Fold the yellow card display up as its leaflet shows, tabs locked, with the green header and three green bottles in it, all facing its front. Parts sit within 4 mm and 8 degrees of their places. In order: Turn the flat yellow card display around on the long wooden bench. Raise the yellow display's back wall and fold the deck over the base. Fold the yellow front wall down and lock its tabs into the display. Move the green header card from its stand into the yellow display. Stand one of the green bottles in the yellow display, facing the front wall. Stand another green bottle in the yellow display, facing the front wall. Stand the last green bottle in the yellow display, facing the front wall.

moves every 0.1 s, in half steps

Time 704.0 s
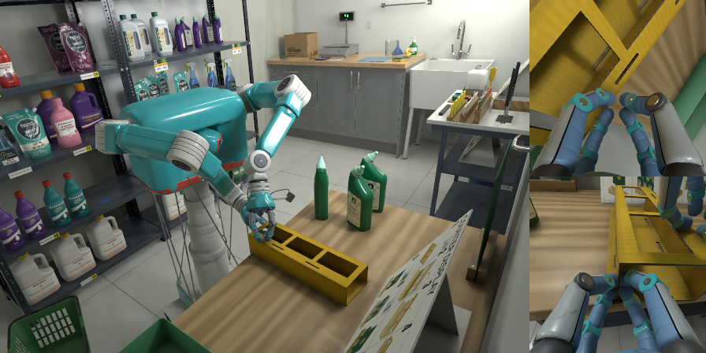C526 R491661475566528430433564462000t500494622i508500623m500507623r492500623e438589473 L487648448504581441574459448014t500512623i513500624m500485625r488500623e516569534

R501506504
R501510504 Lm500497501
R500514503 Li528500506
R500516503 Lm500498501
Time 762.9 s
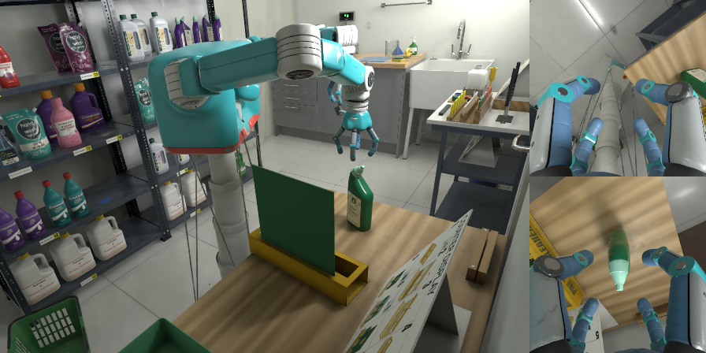C526 R558605489500600500594500465072t500458623i543500623m500543623r457500623e514525439 L563585561500600499587500451055t500534623i534500623m500466623r465500623e546536631

R497496500
hold
R500510497501498499500t500503500i496500500m500496500r504500500
R502534493500492500500t500506500i490500499m500490499r510500499e504516502
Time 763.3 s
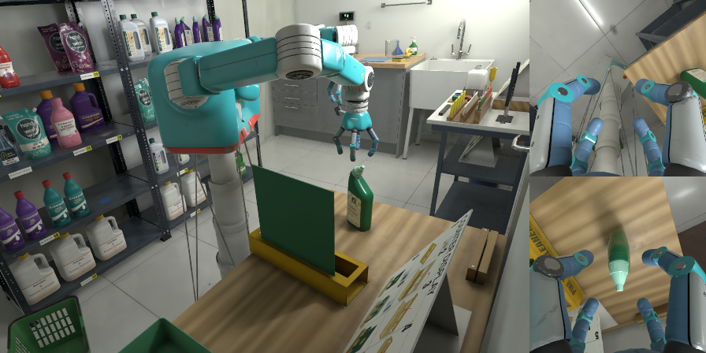C526 R558606489500600500594500466071t500458623i542500623m500543623r458500623e514526438 L563585561500600499587500451055t500534623i534500623m500466623r465500623e546536631

R503552492500492500500t500505500i495500500m500495500r505500500
R502560496t500506500i492500499m500492499r508500499
R500556500t500514497i482500495m500482495r519500495
R497544500t500504500i496500500m500496500r504500500
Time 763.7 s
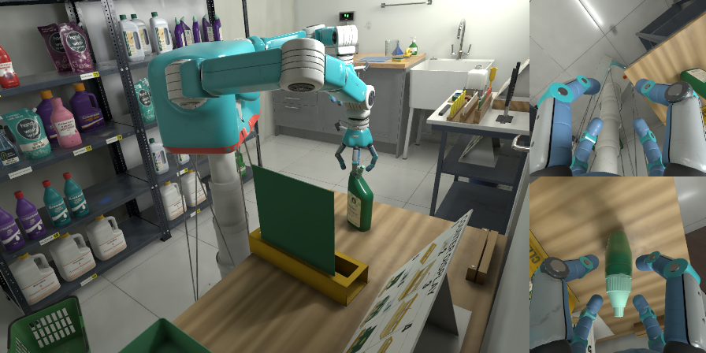C526 R559619488500600500595500469051t500467622i531500622m500532622r469500622e516533440 L563585561500600499587500451055t500534623i534500623m500466623r465500623e546536631

R496530501t500505499i493500499m500493499r507500499
Rt500497502i506500503m500505503r494500503
Rr496500501
Rt500498501
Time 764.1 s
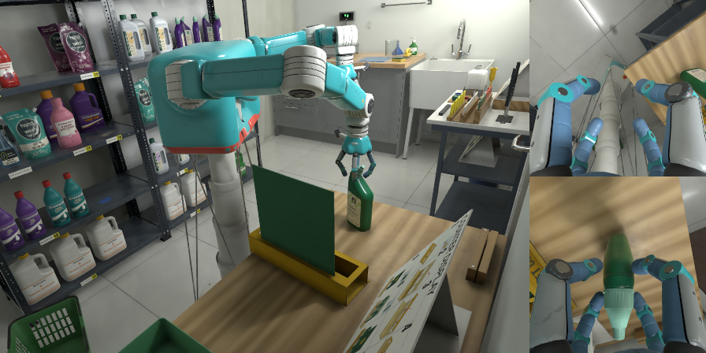C526 R559623488500600500595500469047t500469623i530500623m500530623r470500623e517536440 L563585561500600499587500451055t500534623i534500623m500466623r465500623e546536631

Rt500505500i496500500m500496500r504500500
Ri495500500m500495500r504500500
Rt500505500i495500500m500495500r504500500
Rt500505500i495500500m500495500r504500500
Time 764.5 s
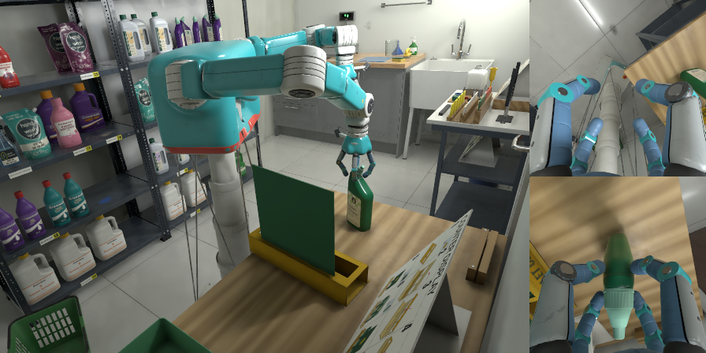C526 R559623488500600500595500469040t500473623i527500623m500527623r473500623e517536440 L563585561500600499587500451055t500534623i534500623m500466623r465500623e546536631

Rt500505500i495500500m500495500r504500500
Rt500505500i495500500m500495500r504500500
Rt500505500i495500500m500495500r504500500
Rt500505500i499500500m500499500r504500500
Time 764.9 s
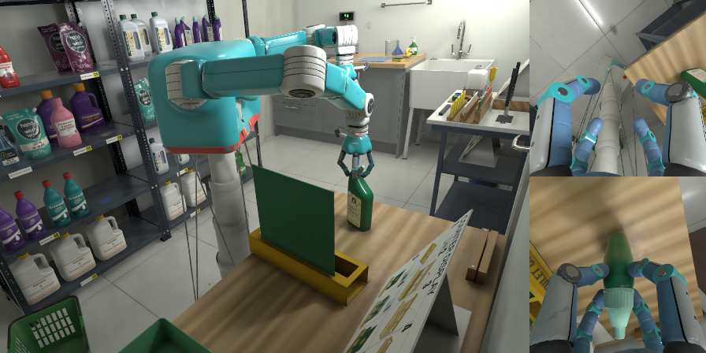C526 R559623488500600500595500469031t500478623i523500624m500523624r477500623e517536440 L563585561500600499587500451055t500534623i534500623m500466623r465500623e546536631

Rt500500499m500500499r504500500
Rt500499499i500500499m500500499r505500500
Rt500502499i497500499m500497499r501500500
Rt500513495i482500492m500482492r515500492
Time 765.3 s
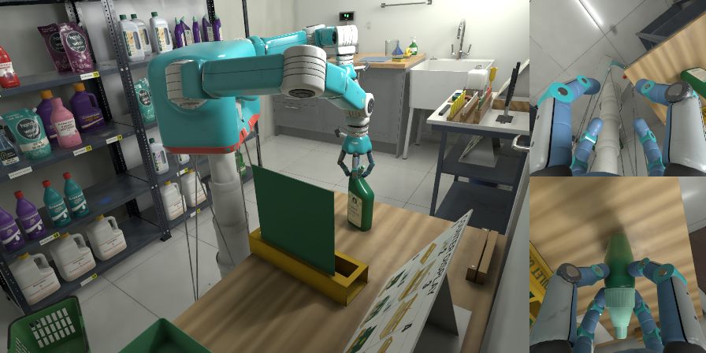C526 R559623488500600500595500469032t500479623i524500624m500524623r480500623e517536440 L563585561500600499587500451055t500534623i534500623m500466623r465500623e546536631

Rt500523489i468500482m500468482r529500482
Rt500528482i461500471m500460471r537500471
R497494500i462500472r536500473
R497486500
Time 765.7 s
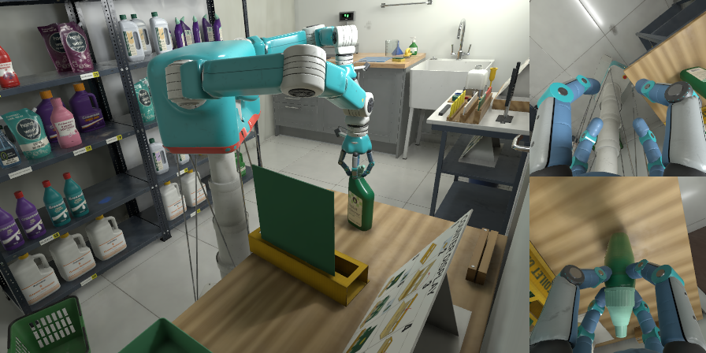C526 R559623488500600500595500469026t500482622i521500623m500522623r481500622e516535440 L563585561500600499587500451055t500534623i534500623m500466623r465500623e546536631

R497472500t500526483
R500454500
R500450500e496470498
R499452501e497468503
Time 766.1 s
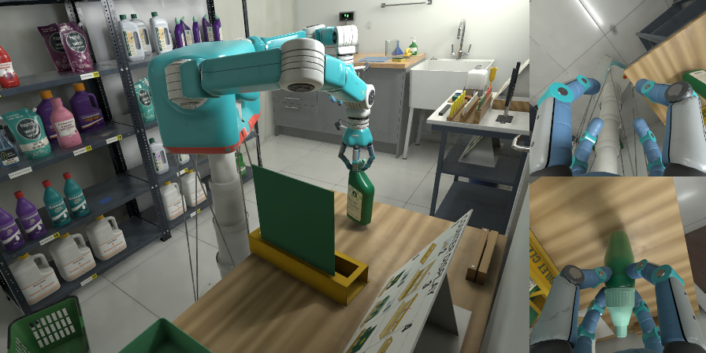C526 R559616487500600500595500469026t500483622i521500623m500522623r481500622e516531439 L563585561500600499587500451055t500534623i534500623m500466623r465500623e546536631

R499464501e497480500
R499480501
hold
hold
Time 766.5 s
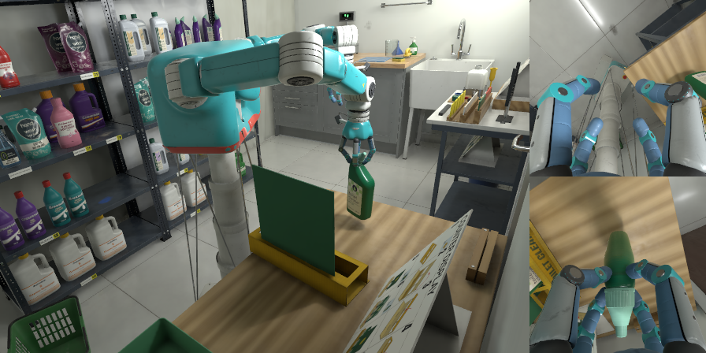C526 R559612488500600500595500469026t500483622i521500623m500522623r481500622e515529439 L563585561500600499587500451055t500534623i534500623m500466623r465500623e546536631

R505486493499490499500
R511476485499480499500
R515468475500468500500
R520462469500456500500
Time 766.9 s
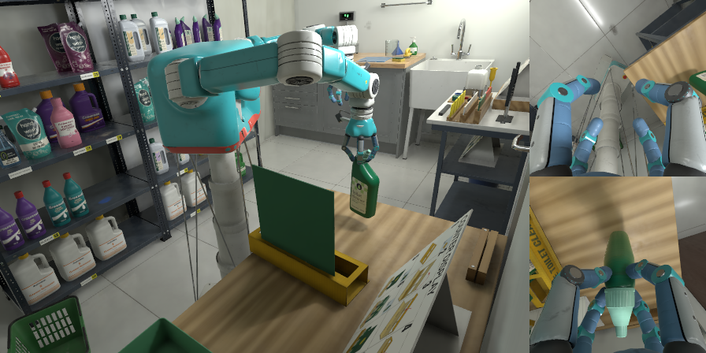C526 R561609484499600500599501483026t500483622i521500623m500522623r481500622e514528437 L563585561500600499587500451055t500534623i534500623m500466623r465500623e546536631

R525458462499442499500
R523456460500432500500i463501472r535501473
R522458459500428500500i463501472m499461471r535501473e491492487
R519460459500424500500i463501472m499461471r535501473e491494487
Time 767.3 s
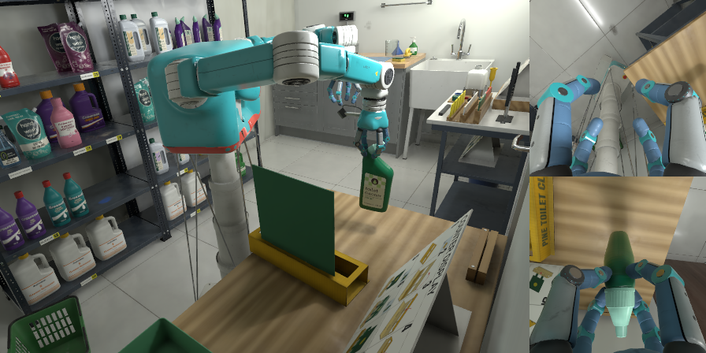C526 R566602477499600500597501524026t500483622i521500623m500522623r481500622e512527434 L563585561500600499587500451055t500534623i534500623m500466623r465500623e546536631

R516462458500422500500i463501472m499461471r535501473e491494487
R514468458500424500500i463501472m499461471r535501473e491496487
R511470458500424500500i463502472m499461471r535502474e489498485
R507472456500424500500i463502473m499461471r535502474e488504481
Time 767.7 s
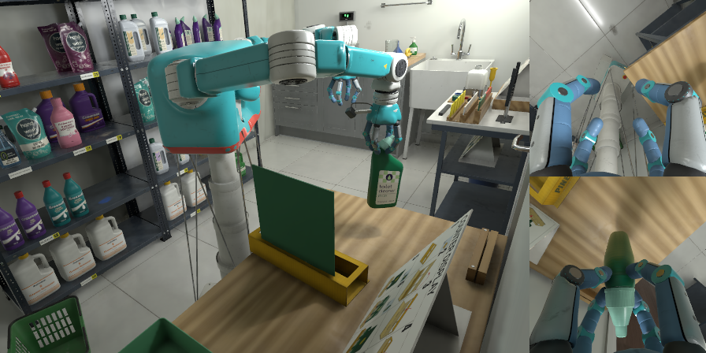C526 R570595467499600500568501574026t500483622i521500623m500522623r481500622e510527430 L563585561500600499587500451055t500534623i534500623m500466623r465500623e546536631

R502476455501424499500i463502473m499461471r535502474e486502478
R497480455501424499500i463502472m499461471r535502474e484500476
R491486454501424499500i463502472m499461471r535502474e483500475
R487492455501424499500i463502472m499461471r535502474e480504472
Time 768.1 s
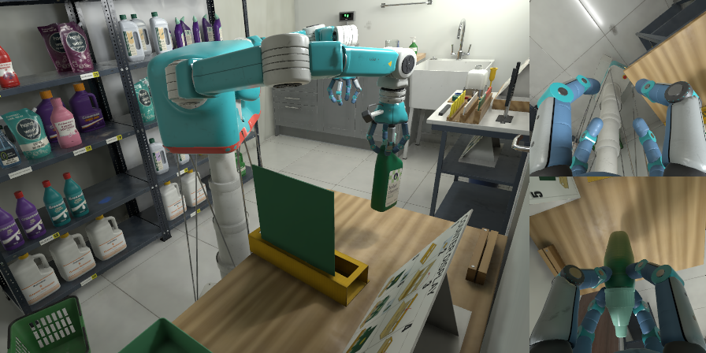C526 R570591456498600500510500600026t500483622i521500623m500522623r481500622e506527425 L563585561500600499587500451055t500534623i534500623m500466623r465500623e546536631

R480500456501424499500i463502472m499461471r535502474e478508469
R477502459501424499500i463502472m499461471r535502474e473506467
R471508462503424500500i463502473m499461471r535502474e475508469
R468512464503424500500i463502473m499461471r535502474e472508469
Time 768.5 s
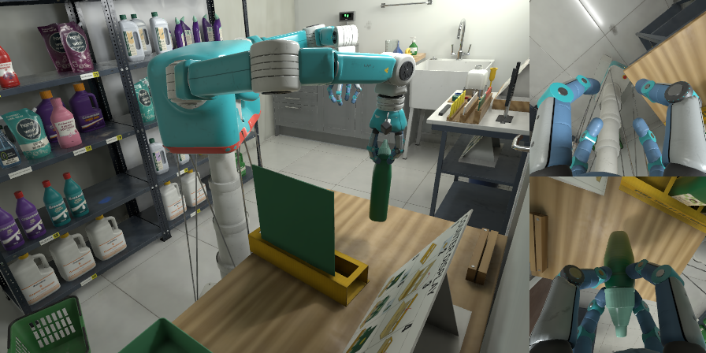C526 R566593446498600501453499588026t500483622i521500623m500522623r481500622e501529418 L563585561500600499587500451055t500534623i534500623m500466623r465500623e546536631

R462516464503424500500i463502473m499461471r535502474e466510466
R461514463503424500500i463502473m499461471r535502474e465506467
R457514458503424500500i463502472m499461470r535502474
R454510455501424499500i463502472m499461470r535503474
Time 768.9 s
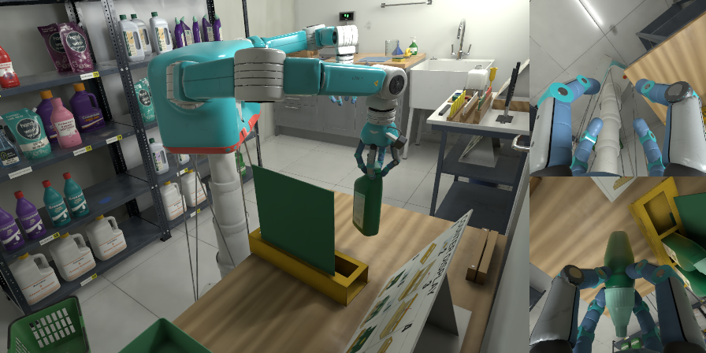C526 R557598438498600501413497548026t500483622i521500623m500522623r481500622e493531411 L563585561500600499587500451055t500534623i534500623m500466623r465500623e546536631

R449508452503428500500i463503472m499461470r535503474
R445506447503436500500i463503472m499461470r535503474
R445504445501460501500i463503472m499461470r535503474
R448500448500484500500i463503472m499461470r535503474
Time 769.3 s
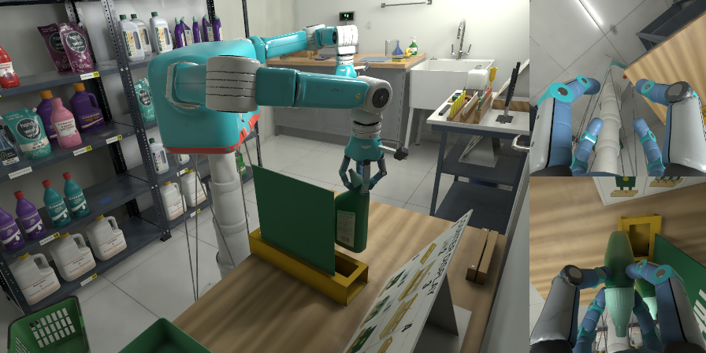C526 R546601426497600501400497506026t500483622i521500623m500522623r481500622e481532403 L563585560500600499587500451055t500534623i534500623m500466623r465500623e546536631

R457498458i463503472m499461470r535503474
R466496468501500501500i463503472m499461470r535503474
R480496483i463503472m498461470r535503474
Ri463503472m498461470r535503474
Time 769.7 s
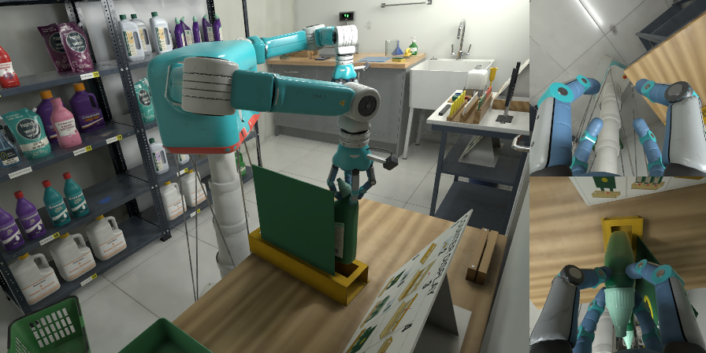C526 R539602419497600501400497504026t500483622i521500623m500522623r481500622e473531400 L563585560500600499587500451055t500534623i534500623m500466623r465500623e546536631

Ri463503472m498461470r535503474
Ri463503473m498461470r535503474
R497494500i463503473m498461470r535503474
R493504495i463503473m498461470r535503474e497494500
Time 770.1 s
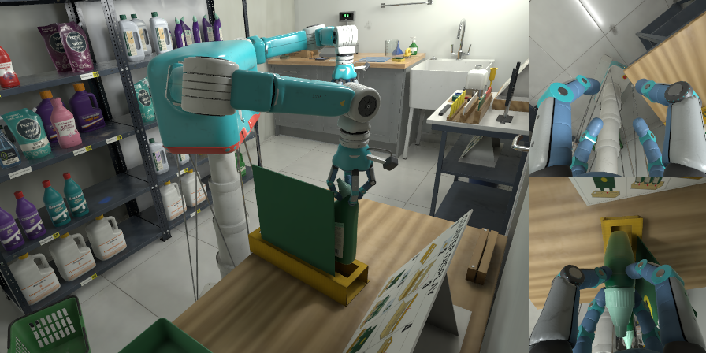C526 R539602419497600501400497504026t500483622i521500623m500522623r481500622e473531400 L563585561500600499587500451055t500534623i534500623m500466623r465500623e546536631

R490514492i463503473m498461470r535503474
R493524495t500525484i463503473m498461470r535503474
R496532498i463503473m498461470r535503474
R497536500i463503473m498461470r535503474
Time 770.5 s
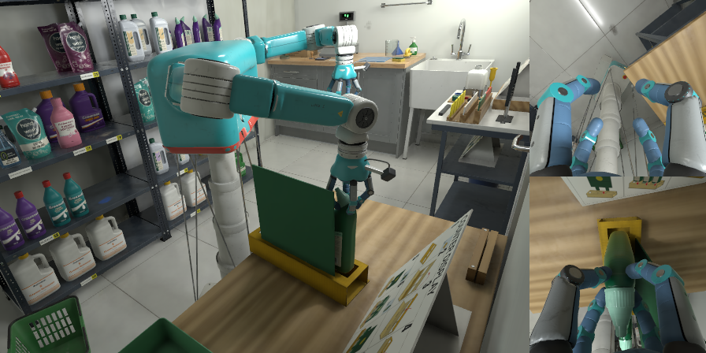C526 R538608418497600501400497504026t500482622i521500623m500522623r481500622e473532399 L563585561500600499587500451055t500534623i534500623m500466623r465500623e546536631

R497540500i463503473m498461470r535503474
R497540500i463503473m498461470r535503474
R497538500i463503473m498461470r535503474
R497532500i463503473m498461470r535503474
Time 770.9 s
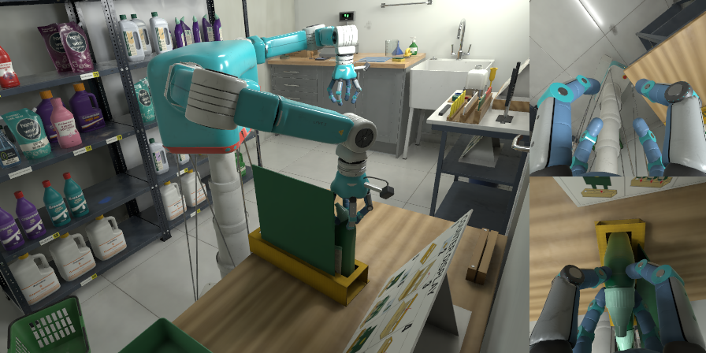C526 R538618417497600501400497504026t500482622i521500623m500522623r481500622e475537400 L563585561500600499587500451055t500534623i534500623m500466623r465500623e546536631

R499522501i463503473m498461470r535503474
R497508503i463503473m498461470r535503474
Ri463503473m498461470r535503474
Ri463503473m498461470r535504474
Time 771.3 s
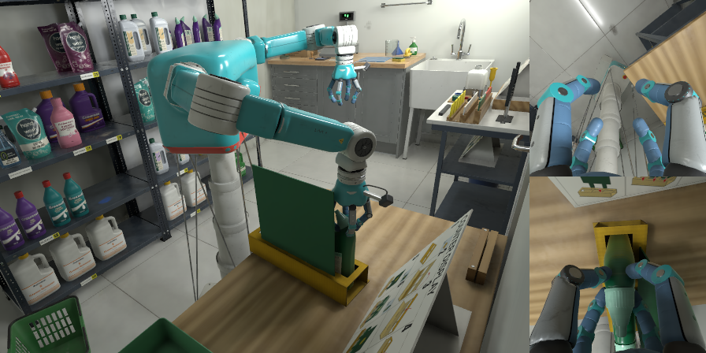C526 R538622417497600501400497504026t500482622i521500623m500522623r481500622e476539400 L563585561500600499587500451055t500534623i534500623m500466623r465500623e546536631

Ri463504473m498461470r535504474
R499498501t500519489i470502482m498468480r528502483
Rt500507497i489501496m499488495r510501496
Rt500499500i501500500m500501500r499500500
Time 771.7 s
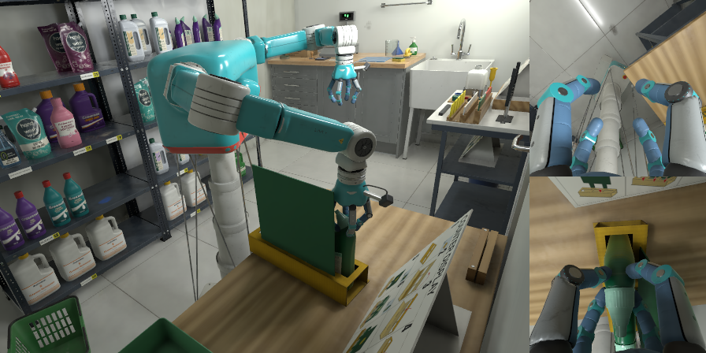C526 R538622418497600501400497504027t500482622i521500623m500522623r481500622e476539400 L563585561500600499587500451055t500534623i534500623m500466623r465500623e546536631

Rt500498500i502500500m500502500r498500500
Rt500497500i503500500m500503500r497500500
Rt500496500i503500500m500503500r496500500
Rt500486500i512500499m500512499r487500500
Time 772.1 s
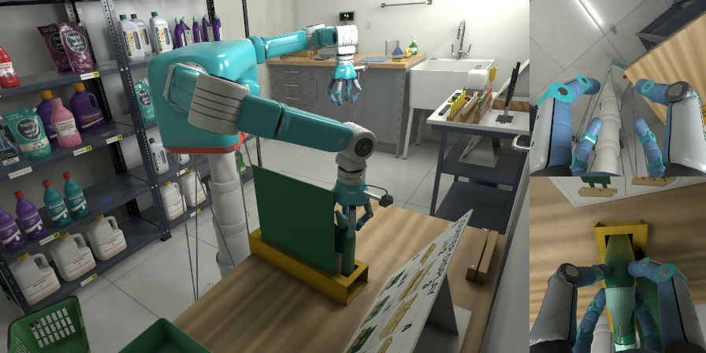C526 R538622418497600501400497504034t500478623i525500623m500526624r478500623e476539400 L563585561500600499587500451055t500534623i534500623m500466623r465500623e546536631

Ri513500499
Rt500491500m500508499
Ri503500500m500502500
R497492500
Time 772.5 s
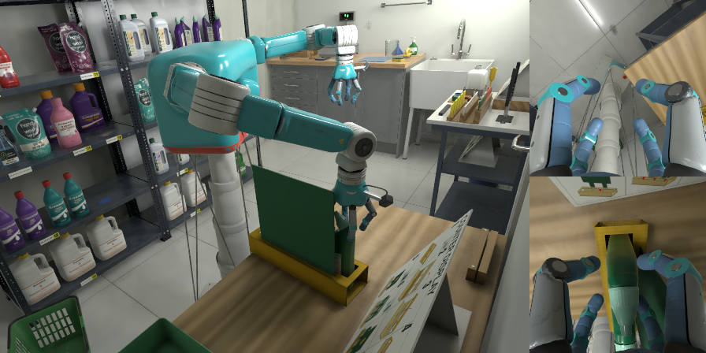C526 R538622418497600501400497504055t500466623i536500622m500535623r467500623e476539400 L563585561500600499587500451055t500534623i534500623m500466623r465500623e546536631

R497466500
R497434503
R496404504e482456498
R498384504499500499500e477448499
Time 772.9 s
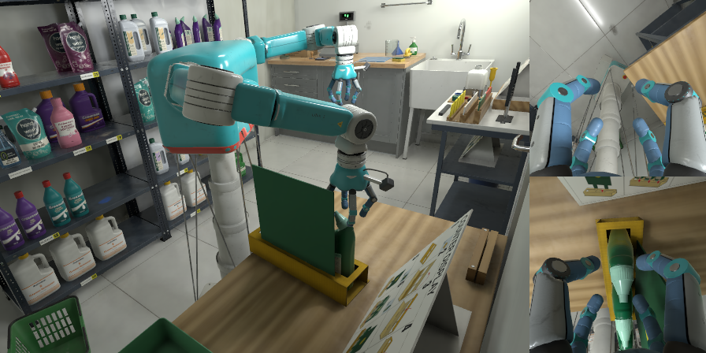C526 R537609418497600501400497504055t500466623i535500623m500535623r466500623e473533399 L563585561500600499587500451055t500534623i534500623m500466623r465500623e546536631

R505376514e491452505
R511376528e504458510
R522378539e520462517
R527388548e534466523
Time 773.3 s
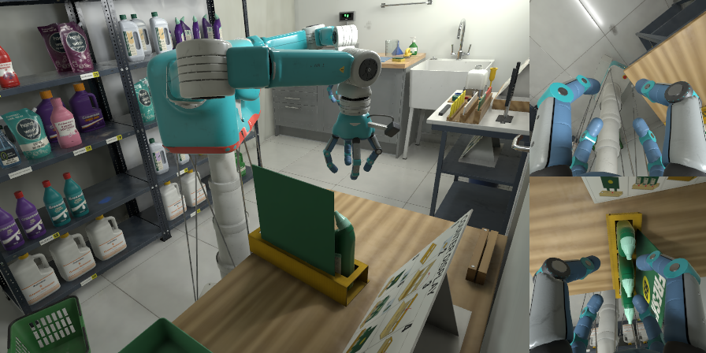C526 R540583423498600501400498504055t500466623i535500623m500535623r466500623e473523401 L563585561500600499587500451055t500534623i534500623m500466623r465500623e546536631

R522400545e531470523
R509412537e519472518
R492430526e504476510
R475446514e489480502
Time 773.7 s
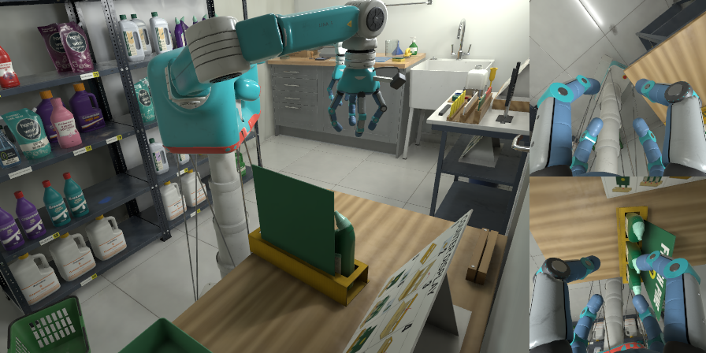C526 R543564432498600501400498504055t500466623i535500623m500535623r466500623e477517405 L563585561500600499587500451055t500534623i534500623m500466623r465500623e546536631

R460464501
R449478492
R440492484
R443502481
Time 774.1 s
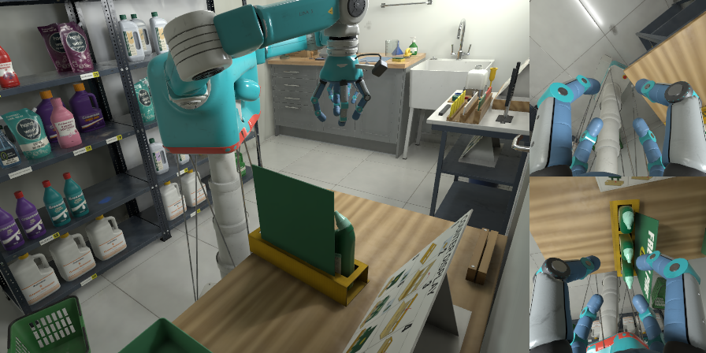C526 R535559431498600501400498504055t500466623i535500623m500535623r466500623e468515402 L563585561500600499587500451055t500534623i534500623m500466623r465500623e546536631

R465504488
hold
R499498501
hold
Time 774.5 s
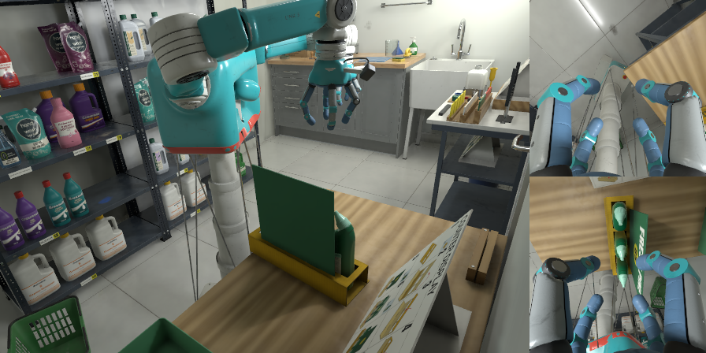C526 R529560429497600501400497504055t500466623i535500623m500535623r466500623e464516401 L563585561500600499587500451055t500534623i534500623m500466623r465500623e546536631

hold
hold
hold
hold
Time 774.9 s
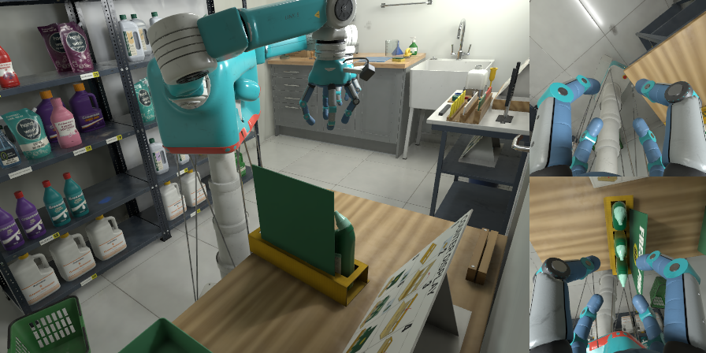C526 R528560429497600501400497504055t500466623i535500623m500535623r466500623e464516401 L563585561500600499587500451055t500534623i534500623m500466623r465500623e546536631

hold
hold
hold
hold
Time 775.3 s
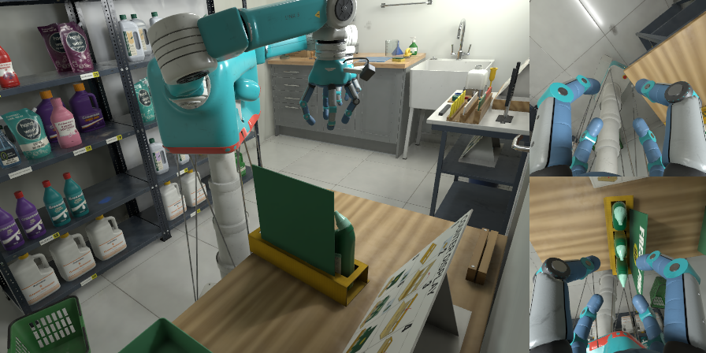C526 R528560429497600501400497504055t500466623i535500623m500535623r466500623e464516401 L563585561500600499587500451055t500534623i534500623m500466623r465500623e546536631

hold
hold
hold
hold
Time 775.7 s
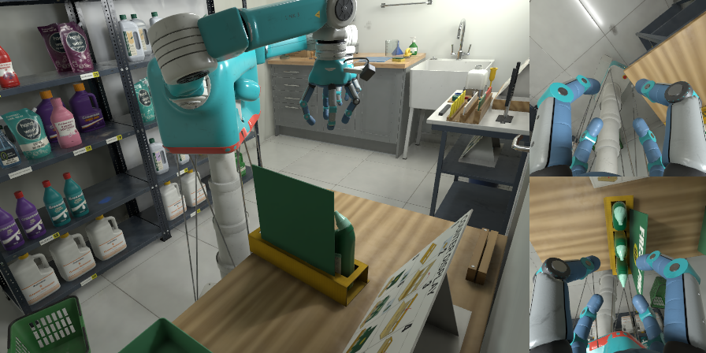C526 R528560429497600501400497504055t500466623i535500623m500535623r466500623e464516401 L563585561500600499587500451055t500534623i534500623m500466623r465500623e546536631

done
